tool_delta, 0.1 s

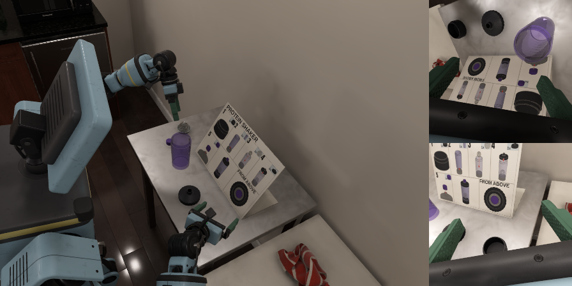R 93 929 580, 50 41 76, 85 -7 -52, 110. L -78 872 998, 25 89 -38, -2 40 92, 110. Base. Camera 1191, 6 72 69, 100 -8 0

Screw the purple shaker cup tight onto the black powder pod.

R443494532495501503500 L491528538480509480500 B500500500
